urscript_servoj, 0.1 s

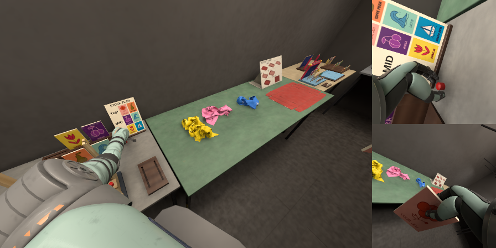R joints 65 95 -32 110 118 -83 48, 451 -329 580, 16 5 -99, 95 25 17, 3, tips 13 31 105, 21 46 106, 6 47 106. L joints 17 33 32 38 8 -41 14, 356 695 22, -20 24 -95, -77 -64 0, 30, tips 13 -18 105, 20 -60 106, 5 -61 105. Torso joints 411. Base. Head 28 44. Camera 68 39 747, 63 34 -70, 47 -88 0
servoj([1.1351, 1.6506, -0.5608, 1.9217, 2.0513, -1.4425, 0.8373]) # right
rq_move(245) # right
set_thumb([0.013, 0.031, 0.105]) # right
set_index([0.021, 0.046, 0.106]) # right
set_middle([0.006, 0.047, 0.106]) # right
servoj([0.2952, 0.5796, 0.5666, 0.6686, 0.1474, -0.7079, 0.2396]) # left
rq_move(161) # left
set_thumb([0.013, -0.018, 0.105]) # left
set_index([0.020, -0.060, 0.106]) # left
set_middle([0.005, -0.061, 0.105]) # left
set_torso([0.411])
set_base([0.000, 0.000, 0.0000])
set_head([0.4889, 0.7722])

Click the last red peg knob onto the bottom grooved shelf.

servoj([1.1364, 1.6498, -0.5612, 1.9215, 2.0513, -1.4441, 0.8385]) # right
rq_move(255) # right
set_thumb([0.014, 0.035, 0.104]) # right
set_index([0.020, 0.044, 0.105]) # right
set_middle([0.006, 0.045, 0.105]) # right
servoj([0.3199, 0.5985, 0.5520, 0.5834, 0.1322, -0.6435, 0.2284]) # left
set_base([0.000, 0.000, -0.0001])
set_head([0.4874, 0.7721])
